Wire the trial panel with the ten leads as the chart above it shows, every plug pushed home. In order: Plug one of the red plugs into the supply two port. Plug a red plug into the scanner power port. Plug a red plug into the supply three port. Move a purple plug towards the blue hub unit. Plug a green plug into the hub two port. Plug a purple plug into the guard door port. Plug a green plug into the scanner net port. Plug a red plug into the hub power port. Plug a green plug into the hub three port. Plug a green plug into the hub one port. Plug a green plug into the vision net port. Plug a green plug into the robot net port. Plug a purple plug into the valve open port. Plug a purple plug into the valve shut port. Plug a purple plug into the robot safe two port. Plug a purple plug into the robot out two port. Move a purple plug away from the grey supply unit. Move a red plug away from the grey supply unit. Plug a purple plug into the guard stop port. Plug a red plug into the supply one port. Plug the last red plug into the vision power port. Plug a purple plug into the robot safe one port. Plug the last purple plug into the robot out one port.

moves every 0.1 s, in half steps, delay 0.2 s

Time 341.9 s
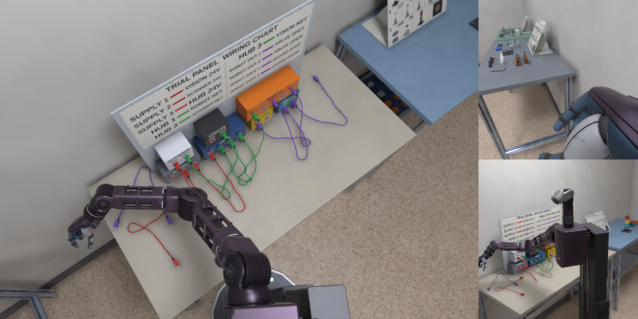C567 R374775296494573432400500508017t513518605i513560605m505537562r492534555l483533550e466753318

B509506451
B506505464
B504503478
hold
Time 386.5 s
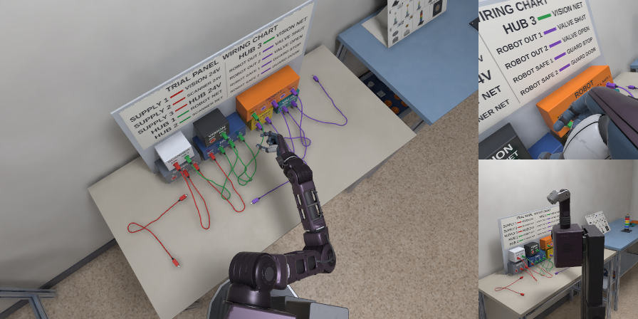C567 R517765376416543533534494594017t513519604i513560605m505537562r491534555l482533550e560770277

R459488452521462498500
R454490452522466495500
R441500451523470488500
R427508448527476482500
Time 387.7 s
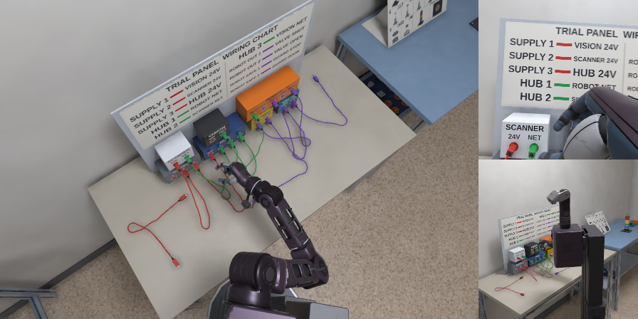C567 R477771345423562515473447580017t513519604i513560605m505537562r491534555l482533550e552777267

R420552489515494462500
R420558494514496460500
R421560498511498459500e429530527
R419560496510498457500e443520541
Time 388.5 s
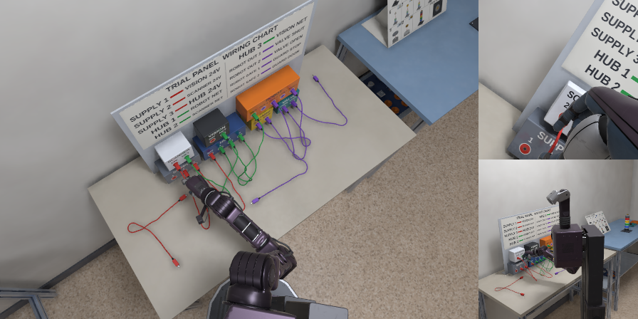C567 R449793342459588524443455569017t513519604i513560605m505537562r491534555l482533550e532787276

R431558496509498458500
R445554497505500459500
R471548499499504461500
R496544502493510462500
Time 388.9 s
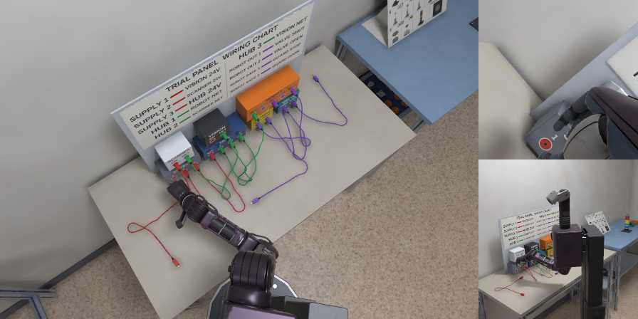C567 R436805342484594530432468566017t513519604i513560605m505537562r491534555l482533550e517789282

R514538503489512463500
R519534503488514466500e458498504
R519524503491510471500e465498499
R512516502494508481500e474498500
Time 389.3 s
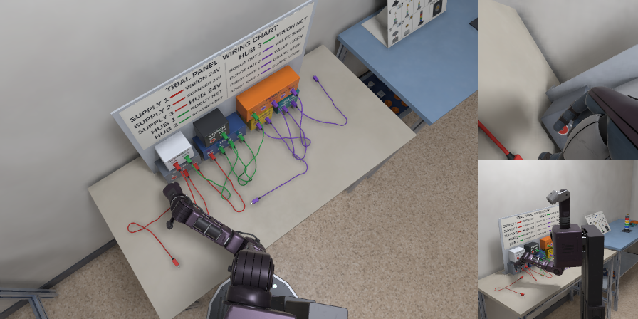C567 R436814343510596526430488571017t513519604i513560605m505537562r491534555l482533550e507790284

R506508500496504491500
R502502499498502496500
R501498497
hold
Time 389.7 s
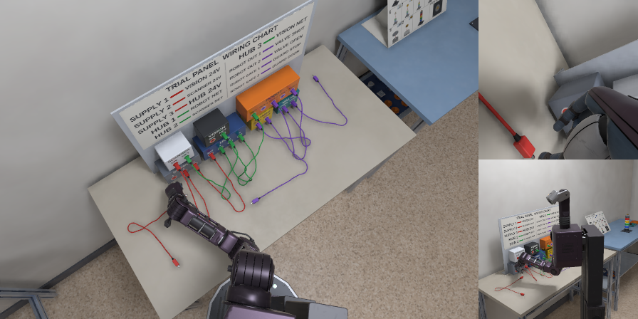C567 R439817343522595521433499574017t513519604i513560605m505537562r491534555l482533550e502789284

hold
R499510498502500499500
R499522498505502496500
R499536498508504493500
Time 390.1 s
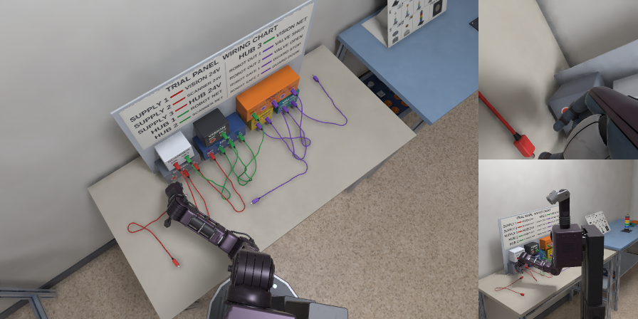C567 R439817343523595521433500574017t513519604i513560605m505537562r491534555l482533550e502789284

R498544496509504490500
R498544496
R501534497505502496500
R502522499
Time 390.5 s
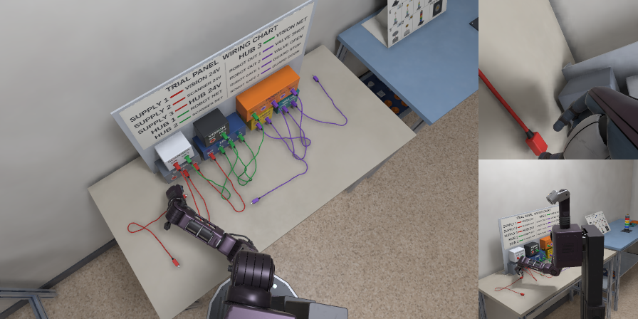C567 R439824343528593525435500576017t513519604i513560605m505537562r491534555l482533550e501790282

R501514497
R499506498
hold
hold
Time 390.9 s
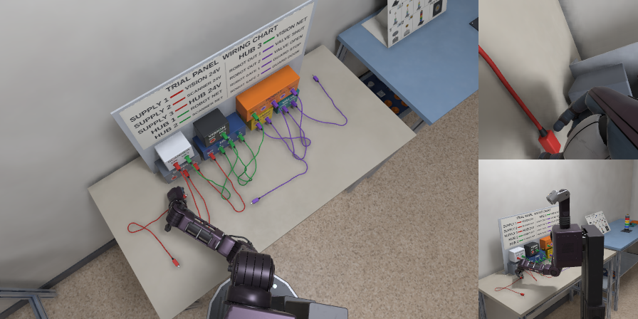C567 R439828343529592526435499576017t513519604i513560605m505537562r491534555l482533550e500790281

Rt500504500i500495500
hold
Rt500504500i500495500
Rt500504500i500495500
Ri500495500
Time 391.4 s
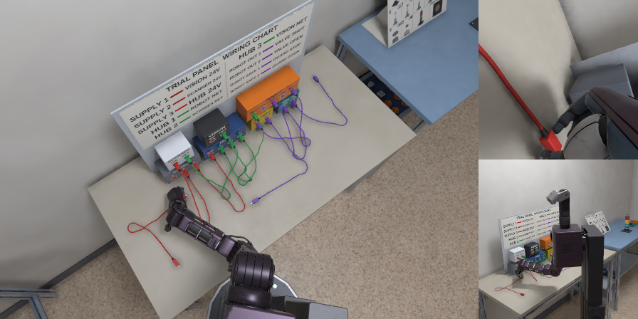C567 R439828343529592526435499576011t513523604i513556605m505537562r491534555l482533550e500790281

Rt500503500i500495500
Rt500503500i501495500
Rt500504500i501495500
Rt500502500i500497499
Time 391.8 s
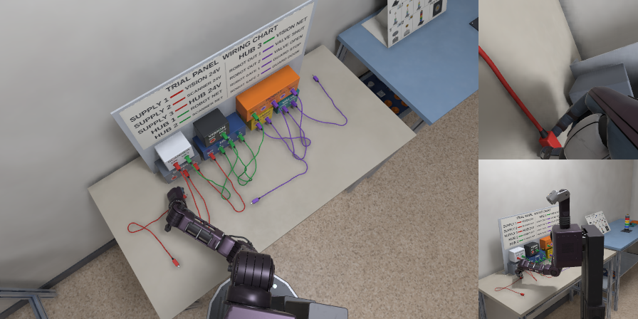C567 R439828343529592526435499576005t513526604i513551606m505537562r491534555l482533550e500790281

Rt501506498i501493497m500500499r500500499
Rt501511496i502489495m500500497r500500497l500500498
Rt501512496i502489496l501500498
Rm500500497l501500498
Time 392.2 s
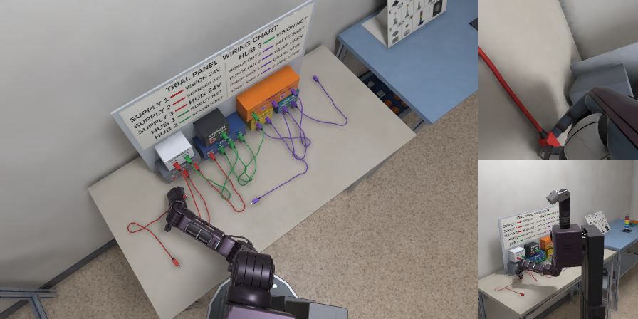C567 R439828343529592526435499576004t513526604i513549605m505537562r491534555l482533549e500790281

Rm500500497r500500498l501500498
Ri502489496r500500498l500500498
Rm500500497r500500498l500500498
hold
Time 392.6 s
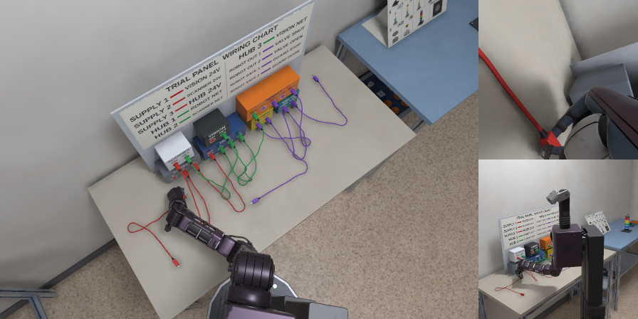C567 R439828343529592526435499576003t513527604i514549605m505537557r492534552l483533547e500790281

Rm500500498r500500498l500501498
Rm500500498
hold
R501500497m500501498r500501499l500501499
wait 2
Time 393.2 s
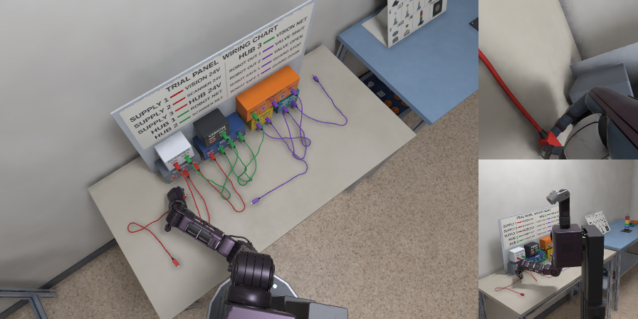C567 R439828343529592526435499576003t513527604i514549605m505537554r492534549l482534544e500790281

hold
R501500497504496494500t502509498i501490497r500501499l500501499
R499500498509490490500t502508498i500492497
R498502496515484483500t502507498i500492498
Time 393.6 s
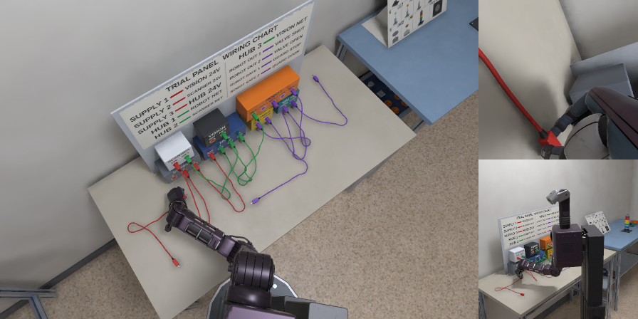C567 R439828343530592527435499576004t513527604i514549605m505538553r492535548l482535543e501790281

R498502494520480479500i500493498m500500501l500500501
R500502494521478478500t501507498
R500502494524476479500t501506499i501493498r500500501
R500502494524476479500m500500501l501499501
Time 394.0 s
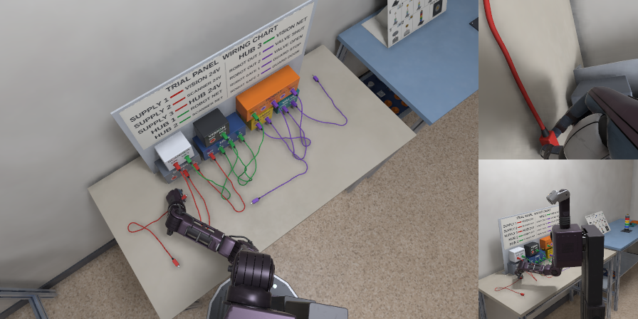C567 R439828343537583541426499567004t514527604i513549606m505538553r492536547l481535543e502790282

R500504494525478481500t500505499
R498504496520482485500i501493498m500499501
R500502496515486489500r500500501
R501500497509492494500i501494498m500500501
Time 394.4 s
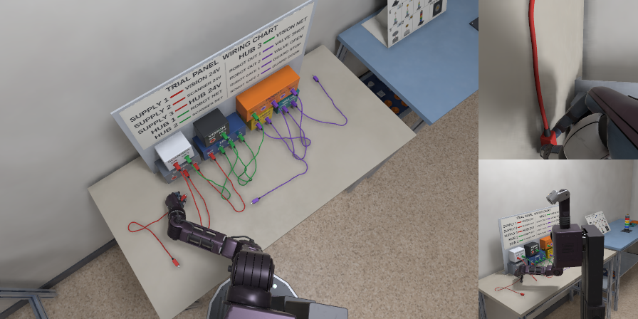C567 R439829343539571559417499555004t514527605i513549606m505538554r492535548l482534544e505790282

hold
hold
hold
R499494498t500510497i502490497
R499484498t500511496i502488496m500500499r499500499
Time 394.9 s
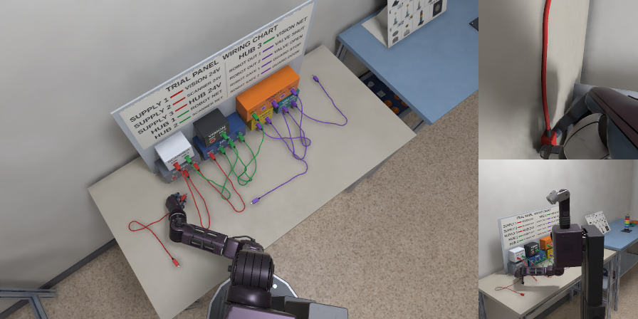C567 R439829343538567563415500552004t514527605i513549606m505537555r492535549l482534544e506790283

R499468498t500512496i502487496l500501499
R499456498501496497500t500512496i502487495m500500498r500501498
R499452498500488494500
R498460496498482490500
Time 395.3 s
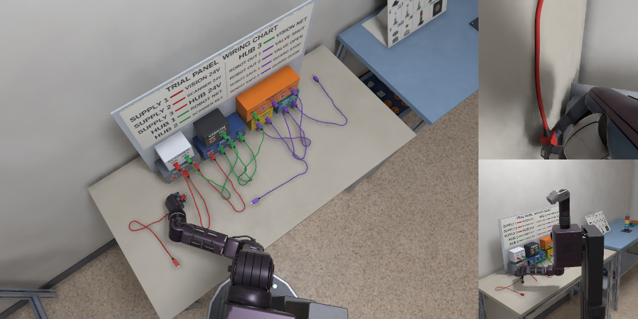C567 R439825343538567563415500552003t514527604i513549606m505537554r491535548l482535544e507790283

R500474496497474486500
R498486496498468484500
R498490496497464482500
R500492496497462482500
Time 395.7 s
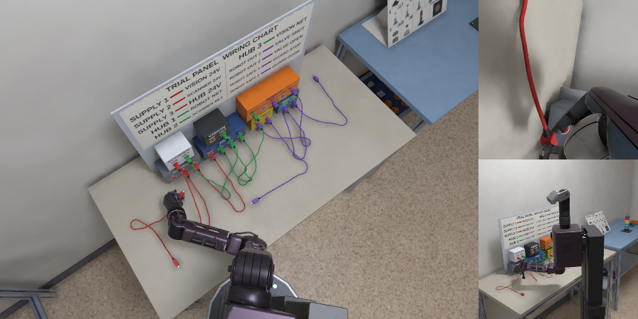C567 R439818342535566567410505542003t513527604i514549606m506537553r492536547l482535543e509789286

R500492496497462482500
R500494496497462482500
R498492496497464482500
R498492496497464482500
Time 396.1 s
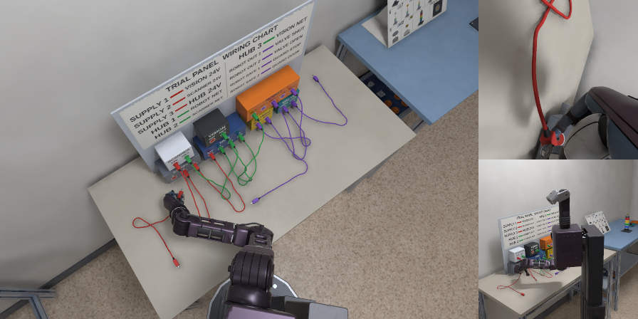C567 R439817342525563573403517518003t513527604i514549606m506537553r492536547l482535543e515785294

R499494498497464482500
R503498501499464481500
R506498504499464481500
R507498506501462482500
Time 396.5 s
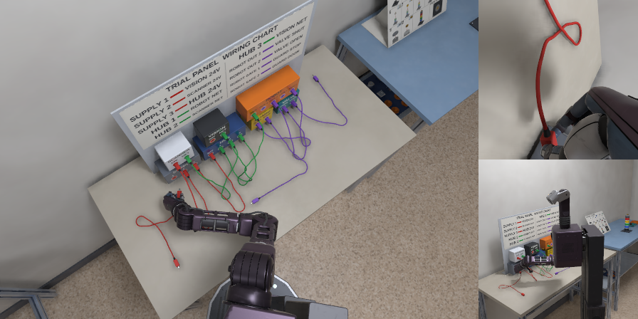C567 R438815342515562577405530494003t513527604i514549606m506537553r492536547l482535543e519780304

R507500506501462482500
R505500507501464482500
R505500507501464482500
R505500507501464482500
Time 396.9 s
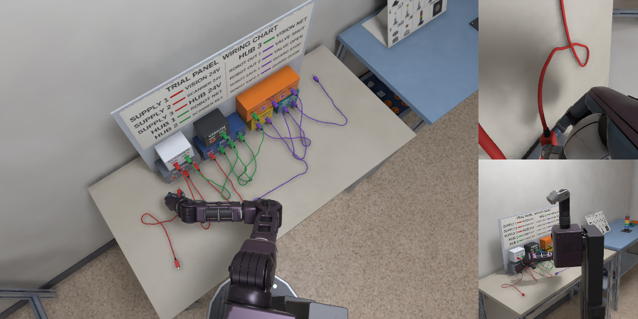C567 R439815343502560580414541471003t513527604i514549606m506537553r492536547l482535543e523772313

R505502507501466482500
R504506509501468482500
R502514516501476487500
R498520522501482493500
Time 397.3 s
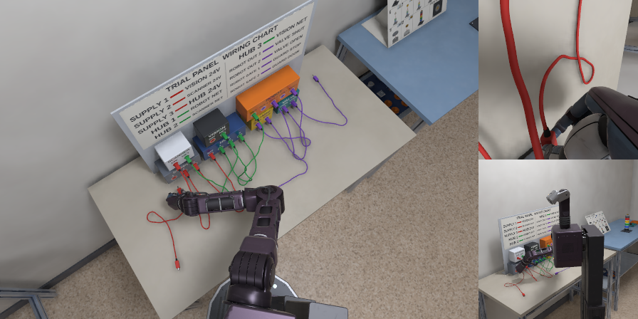C567 R440815345490560580428551453003t513527604i514549606m506537553r492536547l482535543e523762322

R498522520
R498518516
R499510507499500498500
hold
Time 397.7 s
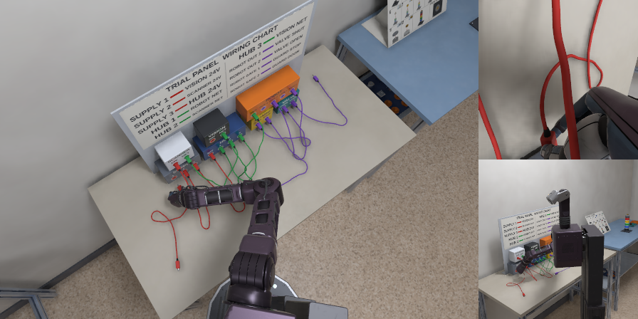C567 R439819349484560579438556445003t513527604i514549606m506537553r492536547l482535543e522758326

hold
hold
R492500507499506498500
R483500518497514497500t500511497i501489496
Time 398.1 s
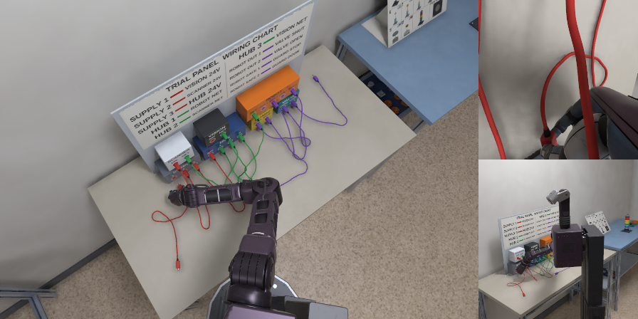C567 R439820350484560578439556444003t513527604i514549606m506537553r492536547l482535543e521758326

R479502522494518496500
R479502517494518496500t501510497
R485500511497512497500i502490497
hold
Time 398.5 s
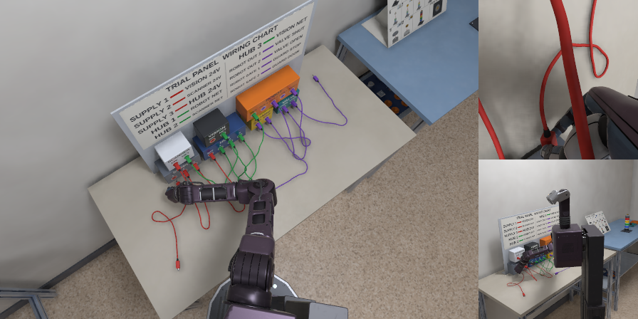C567 R436821354494563578435556449003t513527604i513549605m506537553r492536547l482535543e515761325

Rt500510497
hold
hold
R499498503497496499500
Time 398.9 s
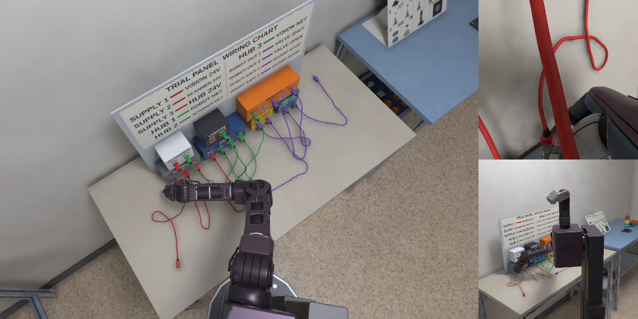C567 R435821354496563577434556450003t513527604i514549606m506537553r492536547l482535543e514761325

R496496506495494498500
R494496511496494495500
R492498512498496494500
R493498509498496496500
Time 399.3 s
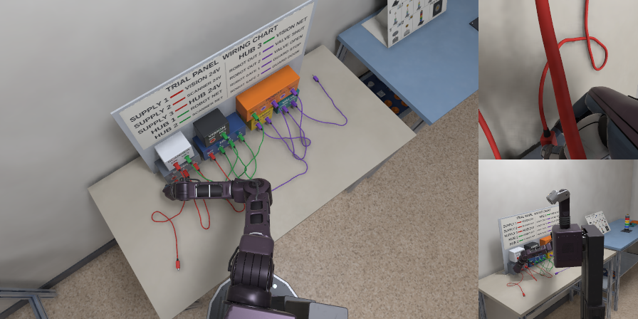C567 R435821355494565576436556448003t513527604i514549606m506537553r492536547l482535543e513760326

R494498507499496498500
hold
hold
hold
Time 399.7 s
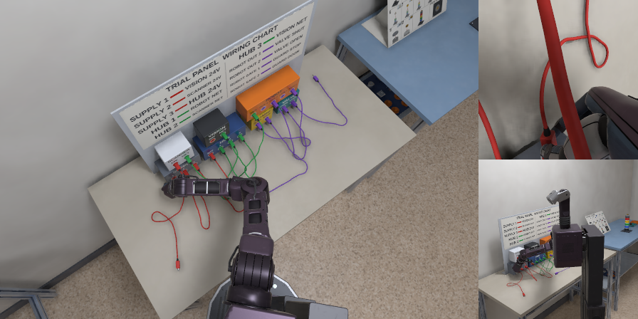C567 R434821357494566575439557445003t514527604i514549606m506537553r492536547l482535543e511759327

R494500507502496495500t500515495i502484493m500500501
R490500513503492490500t501523490i504476488
R486498519501490487500t502524490i505475488
R487498521502490488500t500524490m500500499
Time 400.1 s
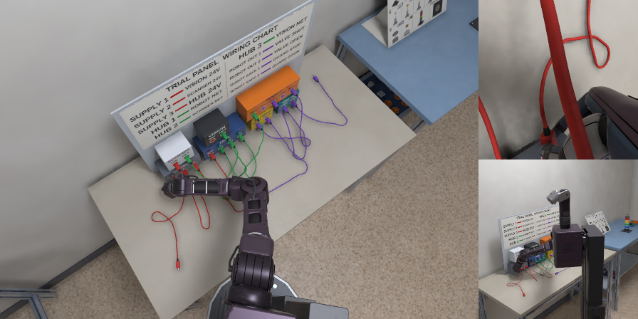C567 R434821357494566575441558445003t515528604i513548605m506537553r492536547l482535543e511759327

R488498518501492493500
Rt497522490i505475487
hold
hold
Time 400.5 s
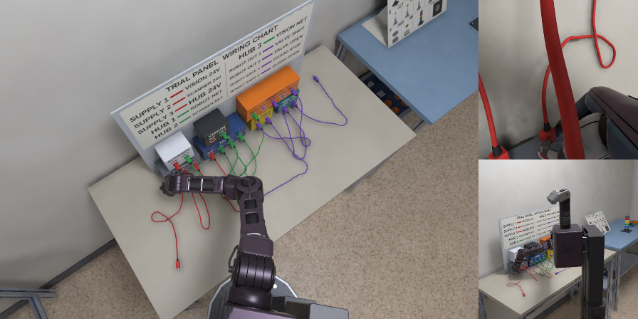C567 R432821359494566575448562441001t518529604i513549606m506537553r492536547l482535543e506758327

R498500505t497511496i502486495
R500500500t500500501i499500500
R502500499t500498500i500502500
R503500497t500496500i499504500
R501496493t499491500i500510500m500500502r500500501l500500501
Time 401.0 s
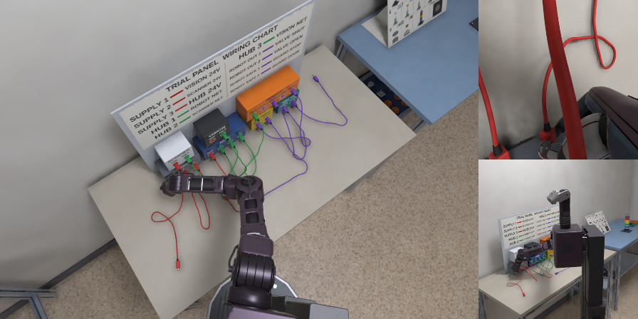C567 R433821359494566575448562441002t518528604i513550606m506537553r492536547l482535543e507758328

R501490487t497490500i500510499m500498503r500500503l500500503
R500480478t496495500i500506499m500499506r500499504l500498504
R501472470i500501499m500500505r500498506l500499502
R504462453t498501500i500499500m500500505l501498503
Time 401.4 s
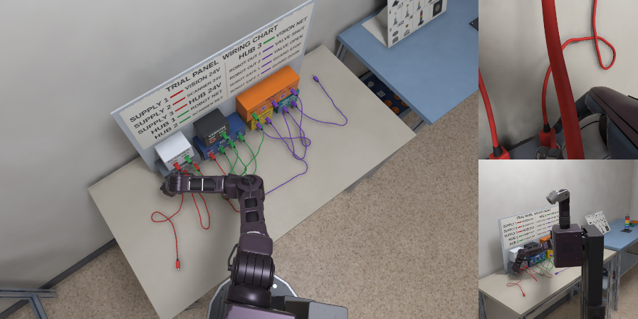C567 R433820358494566575448562442015t517520604i513559606m506537554r492536549l482535544e507757328

R512454439m500500504r500499503
R523450424t499500500
R532450415r500500501l500500501
R538454413l500500501
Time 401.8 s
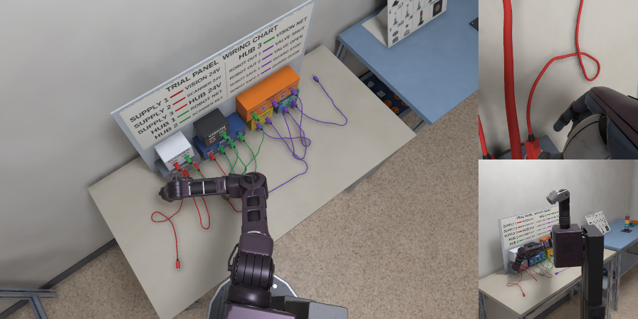C567 R434812348494565575448562442016t513519604i513560605m506536561r492534555l482533549e512754330

R538458420e518462517
R532468435l500500501e506456521
R521480457e498458520
R510490477499502498500e494476511
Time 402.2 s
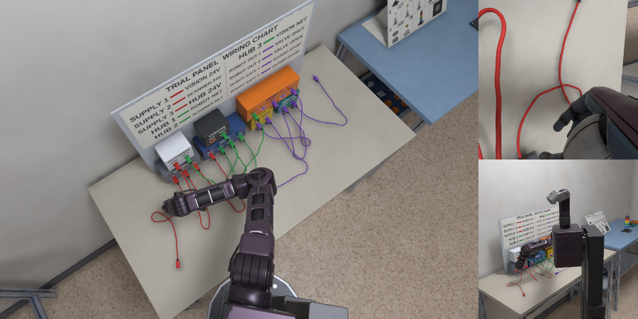C567 R442803332493565576448562442016t513519604i513560605m506536562r492534555l482532549e516747333

R503496490
hold
hold
hold
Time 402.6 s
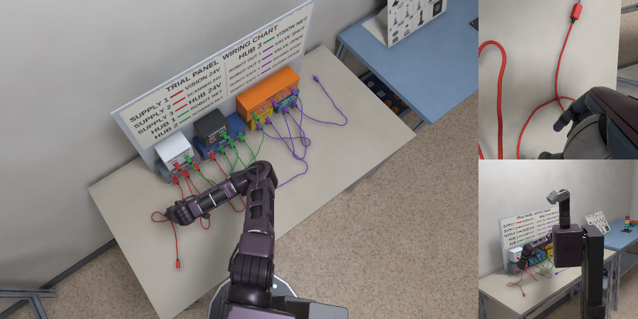C567 R444801328495565575448563442016t513519604i513560605m506536562r492534555l482532550e516744334

B500499503
B499497511
B498493524
B498489538
B498485550
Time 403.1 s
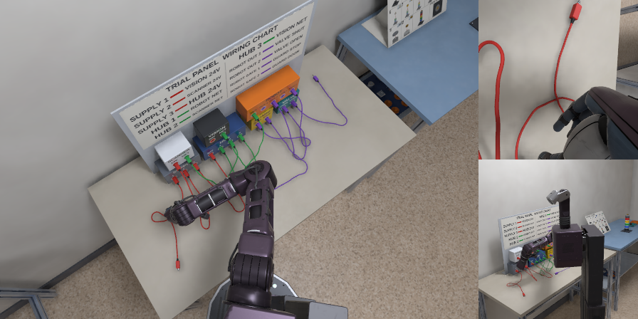C567 R442801327493565575449563441016t513519604i513560605m506536562r492534555l482532550e512744336

B497482561
B496480569
B496478575
B496478577
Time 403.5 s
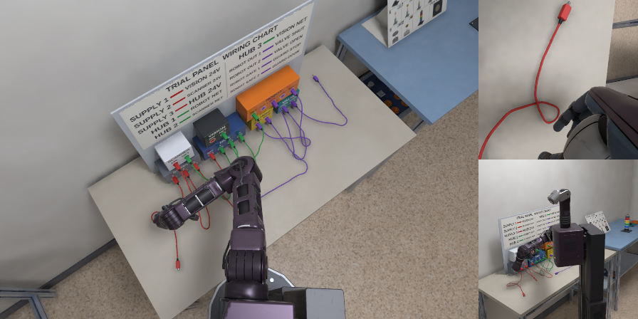C567 R431802322484566574457563435016t513519604i513560605m506536562r492534555l482532550e501744339

B496477579
B496477578
B497478574
B497480569
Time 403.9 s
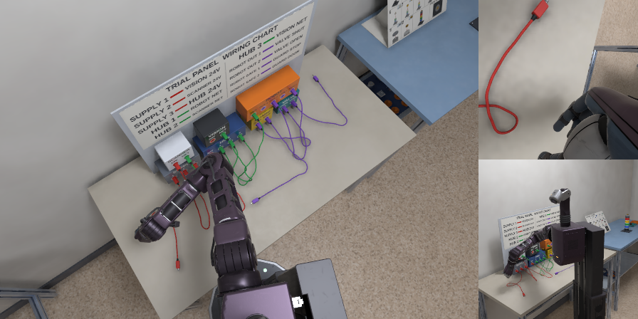C567 R411801308466565567475563426016t513519604i513560605m506536562r492534555l482532550e472744341

B497483560
B497486549
R503498497 B498489539
B499493526
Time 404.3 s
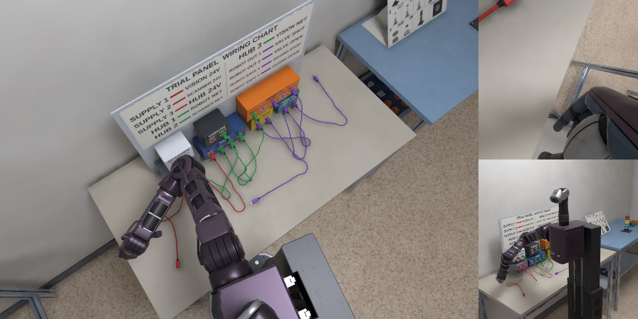C567 R400802295455566561488563423016t513519604i513560605m506536562r492534555l482532550e457744339

B499497512
hold
hold
hold
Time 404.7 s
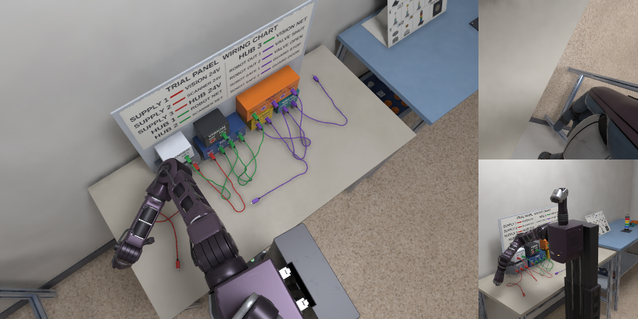C567 R395802288450566557494563422016t513519604i513560605m506536562r492534555l482532550e449744337

hold
hold
hold
hold
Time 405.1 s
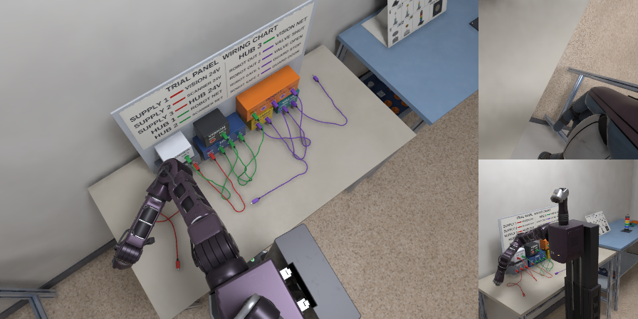C567 R395801288450566557494563422016t513519604i513560605m506536562r492534555l482532550e449744337

hold
R496500495499498503500
R487502490496496506500e497498499
R477504481492492512500e496496500
R468504474490488517500e493494499
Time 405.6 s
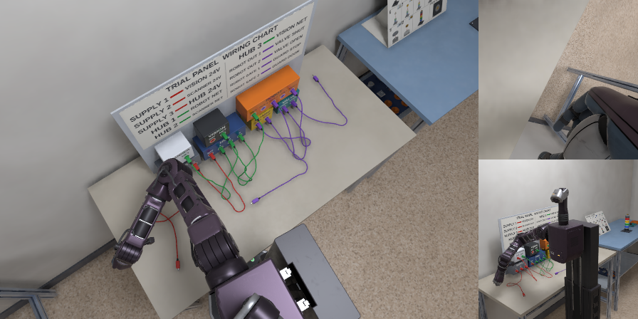C567 R395802288449565556494562422016t513519604i513560605m506536562r492534555l482532550e449744337

R462504466486482523500e493494499
R457502459483476526500e490492497
R454502452480470530500e488490498
R456500445479462532500e486488497
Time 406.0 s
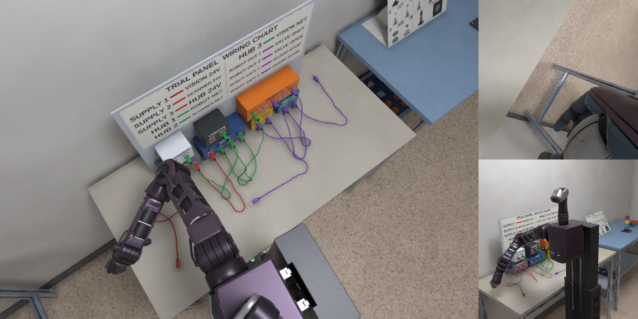C567 R387802281434562543495554416016t513519604i513560605m506536562r492534555l482532550e447744336

R464498439479454532500e486488497
R478498436478446531500e486486497
R497500434479438528500e485486495
R518506439481432523500e488484498
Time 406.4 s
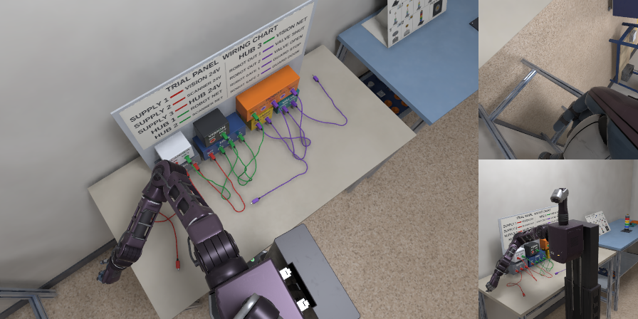C567 R379802271416552518507543410016t513519604i513560605m506536562r492534555l482533550e445742335

R541514447485426517500
R563522459489422509500
R583530477494418500500e489482500
R601536498499416492500
